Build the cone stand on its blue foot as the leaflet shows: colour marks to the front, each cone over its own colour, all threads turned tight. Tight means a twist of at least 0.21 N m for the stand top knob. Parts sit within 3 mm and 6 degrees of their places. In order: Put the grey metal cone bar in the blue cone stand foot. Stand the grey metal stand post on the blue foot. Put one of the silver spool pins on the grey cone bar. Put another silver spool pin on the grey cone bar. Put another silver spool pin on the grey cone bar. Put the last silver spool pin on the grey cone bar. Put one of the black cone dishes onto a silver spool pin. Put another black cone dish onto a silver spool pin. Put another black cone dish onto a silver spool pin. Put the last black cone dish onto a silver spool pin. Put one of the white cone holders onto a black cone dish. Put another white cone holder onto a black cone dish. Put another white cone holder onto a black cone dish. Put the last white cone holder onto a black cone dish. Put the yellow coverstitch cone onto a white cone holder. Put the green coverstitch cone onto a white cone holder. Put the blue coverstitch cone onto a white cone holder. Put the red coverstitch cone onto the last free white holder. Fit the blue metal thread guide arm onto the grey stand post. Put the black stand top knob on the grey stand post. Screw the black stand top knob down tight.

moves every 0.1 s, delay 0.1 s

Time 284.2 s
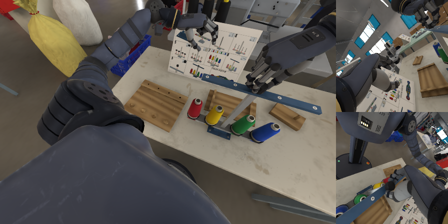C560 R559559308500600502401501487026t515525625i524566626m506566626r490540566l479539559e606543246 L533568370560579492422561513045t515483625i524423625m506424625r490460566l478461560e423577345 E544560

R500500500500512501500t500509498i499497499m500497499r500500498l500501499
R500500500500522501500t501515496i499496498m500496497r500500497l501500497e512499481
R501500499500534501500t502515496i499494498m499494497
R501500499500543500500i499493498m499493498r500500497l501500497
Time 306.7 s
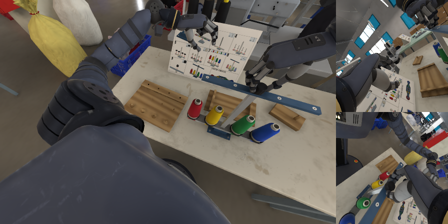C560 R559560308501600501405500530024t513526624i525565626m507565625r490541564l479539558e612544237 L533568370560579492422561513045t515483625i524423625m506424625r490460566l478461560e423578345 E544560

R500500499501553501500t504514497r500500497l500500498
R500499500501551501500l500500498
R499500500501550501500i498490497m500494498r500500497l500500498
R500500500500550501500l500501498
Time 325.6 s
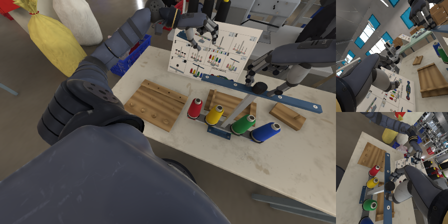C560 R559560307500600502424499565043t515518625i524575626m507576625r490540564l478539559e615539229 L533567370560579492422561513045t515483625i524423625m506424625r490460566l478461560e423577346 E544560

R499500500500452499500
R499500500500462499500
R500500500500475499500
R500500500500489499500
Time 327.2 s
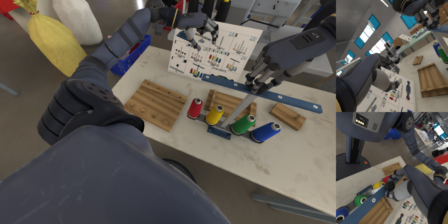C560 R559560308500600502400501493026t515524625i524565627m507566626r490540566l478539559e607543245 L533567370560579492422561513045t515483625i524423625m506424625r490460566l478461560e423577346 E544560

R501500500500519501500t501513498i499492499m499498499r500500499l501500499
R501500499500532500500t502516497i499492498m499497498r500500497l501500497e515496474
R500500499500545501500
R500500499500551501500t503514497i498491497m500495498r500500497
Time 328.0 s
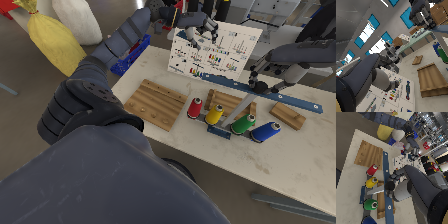C560 R559560308501600502445499584023t514526624i524564626m506565625r490540561l479540555e616536225 L533567370560579492422561513045t515483625i524423625m506424625r490460566l478461560e423577346 E544560

R499500500500549501500l500500498
R499500500501549501500
R500500500501551501500r500501498l500501498
R500500500500552501500e476470531
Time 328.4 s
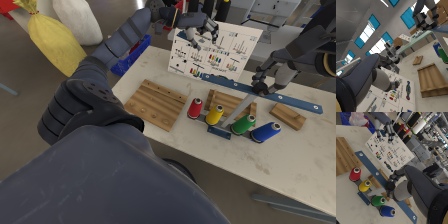C560 R559560307500600502516498599023t514526625i525564626m506565625r490540558l479540553e613524227 L533567370560579492422561513045t515483625i524423625m506424625r490460566l478461560e423577346 E544560

R499500500500544500500
R499500500500533500500r499501499l500501499
R500500500499518500500
R500500500499506500500
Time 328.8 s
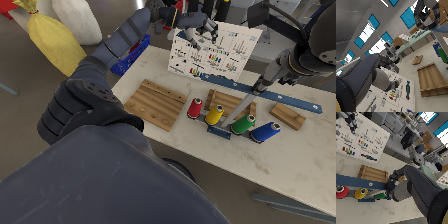C560 R559560307500600503572498569023t514526625i525564626m506565625r490541557l479541551e605514238 L533567370560579492422561513045t515483625i524423625m506424625r490460566l478461560e424577345 E544560

Rt504515497m500495498r500502499
Rt503512497i498491497m500496498
hold
hold
Rt503513497
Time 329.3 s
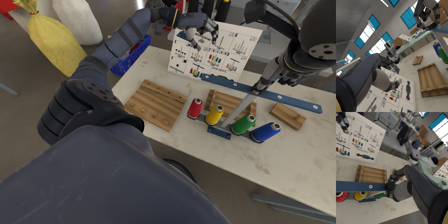C560 R559560308500600502576499565024t514526625i524564626m506565625r490543556l478541551e603514239 L533567370560579492422561513045t515483625i524423625m506424625r490460566l478461560e423577345 E544560

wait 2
Rt502506499i499495499m500498499
R500500500500498500500t500499500i500499500m500499500
R500500500500497500500t500498500i500502500m500501500
R500500499500494500500t500497500i500503500m500503500
R500501499500485499500t500497500i500504500m500505500
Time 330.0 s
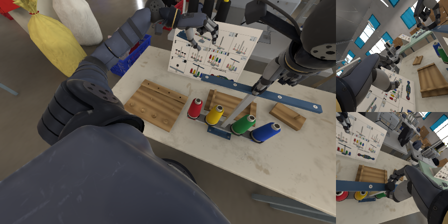C560 R559560308500600502574499567026t514524625i524565626m506565625r490543556l478541551e604514239 L533567370560579492422561513045t515483625i524423625m506424625r490460566l478461560e423577346 E544560

R500500500500475499500t500493500i500510499m500508500r500499502l500499501
R500500500500464500500t501495500m500507500r500497503l500498505e520516474
R500500499500454500500i499506499r500498506l500499504
R501500499500451499500r500499504l500499503
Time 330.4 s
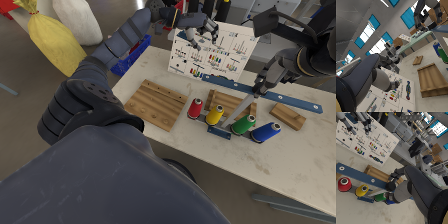C560 R559560308500600502545498589040t514518625i524574626m506573625r490542557l478540552e610519232 L533567370560579492422561513045t515483625i524423625m506424625r490460566l478461560e423577345 E544560

R501500500500451499500m500501500r500500503l501499504
R500500500500451500500r500500502l501499504
R500500500500451500500t500501500r500500502l501500504
R500500501500451500500r500500502
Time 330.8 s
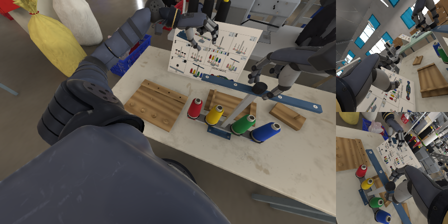C560 R559560307501600501472499596043t515517625i523576625m506575625r490540562l479539557e616531224 L533567370560579492422561513045t515483625i524423625m506424625r490460566l478461560e423577346 E544560

R500500501500450500500r500500502
R500500500500449500500r500500502e491515526
R500500500500449499500r500500502
R500500500501456499500
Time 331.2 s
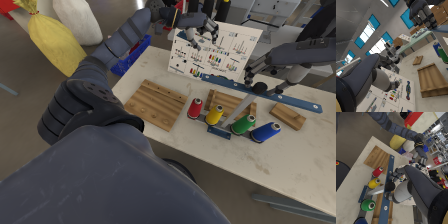C560 R559560307500600501414499551042t515518625i523576625m506575625r490540565l479539560e614540231 L533567370560579492422561513045t515483625i524423625m506424625r490460566l478461560e423577346 E544560

R500500500500466499500
R500500500500480499500
hold
hold
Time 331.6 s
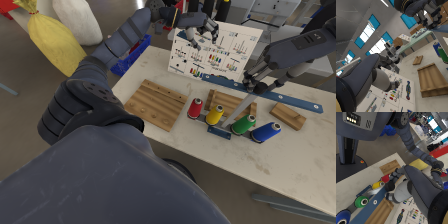C560 R559560308500600502400500502042t515518625i523576625m506575625r490540566l479539560e609542242 L533567370560579492422561513045t515483625i524423625m506424625r490460566l478461560e423577345 E544560

hold
hold
hold
Rt500506500i500496500m500496500
hold
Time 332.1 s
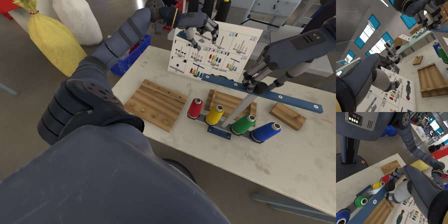C560 R559560308500600502400500501042t515518625i523576625m506575625r490540566l479539560e609542243 L533567370560579492422561513045t515483625i524423625m506424625r490460566l478461560e423577346 E544560

R500500499500501500500i500496500m500496500
Rt500505500i500496500m500496500
R500500500500501500500t500505500i500496500m500496500
R500500500500502500500i500496500m500496500
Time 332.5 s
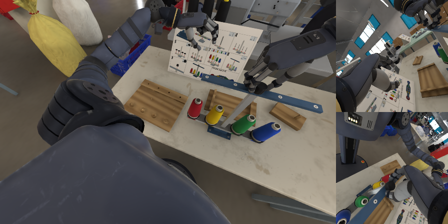C560 R559560307500600502400500502030t515525625i523570625m506570625r490540566l479539560e609542242 L533567370560579492422561513045t515483625i524423625m506424625r490460566l478461560e423577346 E544560

Rt500500499i500496500m500496500
R500500500500501500500t500501499i501500500m500501500
R500500500500501500500t501517496i499494499m500494498r500500499l500500499
R500500500500502500500t503532489i498488496m499488495r500500497l500500497
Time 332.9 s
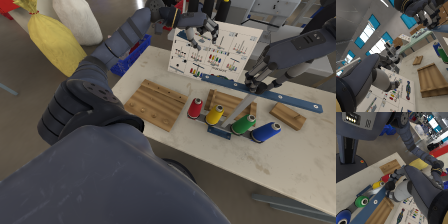C560 R559560308500600502400500505027t515525624i524568625m506568625r490540566l479539560e609542242 L533567370560579492422561513045t515483625i524423625m506424625r490460566l478461560e423577346 E544560

R500499500500506500500t505540482i497481494m499481492
R500499500500511501500i498480493r500500497
R500499500500517501500i498479493m500481492r500500497l501501498e508495485
R500499499500521500500l501501498
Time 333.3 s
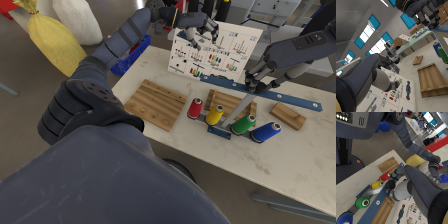C560 R559560308500600502402500521022t515531624i525567625m506567625r490540562l479540556e611541238 L533567370560579492422561513045t515483625i524423625m506424625r490460566l478461560e423577346 E544560

R499499499500523500500r500500497l501501498
R499499500500523501500r500500497l500500498
R500499500501523501500
R500499500501522500500m499480491r500501497l500500498
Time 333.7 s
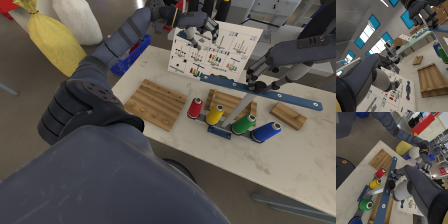C560 R559560308500600502413499550021t514530624i525567625m507567625r490540559l479540554e614540233 L533566370560579492422561513045t515483625i524423625m506424625r490460566l478461560e423577346 E544560

R500499499500518500500
R499499499500514501500
R500499500500508501500t507537483r499501499l500501499
hold
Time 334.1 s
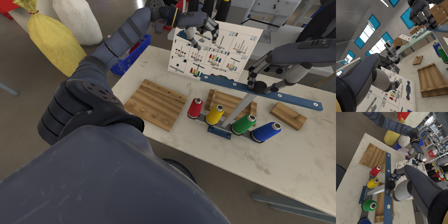C560 R559560307500600502428499570021t514530624i525567625m507567625r490541557l479540552e616537227 L533566370560579492422561513045t515483625i524423625m506424625r490460566l478461560e423577346 E544560

hold
Rt507537482r500502499l500501499
hold
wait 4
R500499500500520500500t508537482i495479492
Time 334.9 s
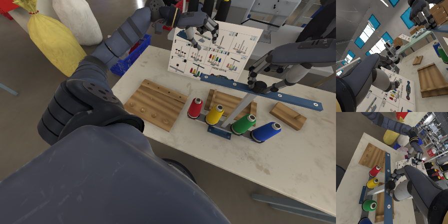C560 R559560308500600502429499570022t515530624i525567625m507567625r490543556l478542551e616537227 L533567370560579492422561513045t515483625i524423625m506424625r490460566l478461560e423577346 E544560

R500499500500539500500
R499498499501530501500e501481489
hold
hold
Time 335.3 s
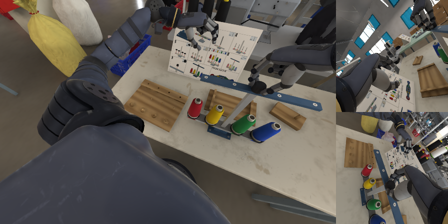C560 R559560308500600502460498592022t517530624i523567625m506566625r490543556l478542551e617532223 L533567371560579492422561514045t515483625i524423625m506424625r490460566l478461560e424577346 E544560

hold
hold
hold
R499499499500521500500
R500499499500539500500
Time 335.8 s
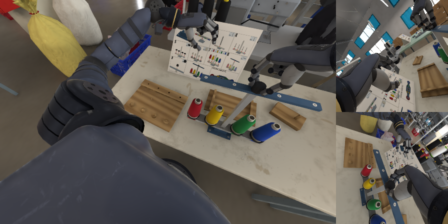C560 R559560308500600502460498592022t517530624i523567625m506566625r490543556l478542551e616532223 L533567370560579492422561513045t515483625i524423625m506424625r490460566l478461560e423577345 E544560

R499499499501529501500
R499498500501511501500
Rt504537482
hold
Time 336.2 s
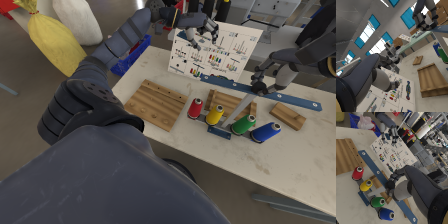C560 R559560307500600502497498600022t517530624i523567625m506566625r490543556l478542551e615526224 L533567370560579492422561513045t515483625i524423625m506424625r490460566l478461560e424577346 E544560

hold
hold
hold
hold
